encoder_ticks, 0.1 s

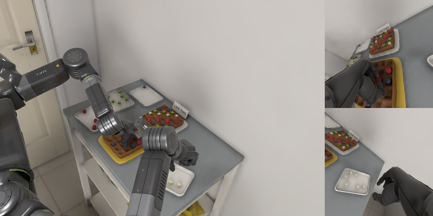R joints 111 66 -82 111 -98 78 -143, 492 -282 173, 0 0 -100, 98 18 0, 12, tips 15 27 125, 15 66 126, 6 44 74, -10 40 66, -22 39 60. L joints 110 6 -107 103 72 -99 134, 459 3 29, 3 3 -100, -79 -62 -4, 5, tips 18 -32 106, 19 -59 108, 6 -43 69, -10 -41 62, -21 -39 56. Torso joints 235. Base. Camera 145 -672 827, 44 63 -63, 85 -53 6
3307,2796,1110,3310,935,2931,415,12,15,27,125,15,66,126,6,44,74,-10,40,66,-22,39,60,3300,2115,835,3219,2872,916,3567,5,18,-32,106,19,-59,108,6,-43,69,-10,-41,62,-21,-39,56,235,0,0,2048

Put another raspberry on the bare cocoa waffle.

3307,2796,1110,3310,935,2931,415,12,15,28,124,15,66,126,6,44,74,-10,40,66,-21,39,60,3299,2114,835,3218,2871,917,3567,4,18,-32,106,19,-58,107,6,-43,70,-10,-41,62,-21,-39,56,235,0,0,2048
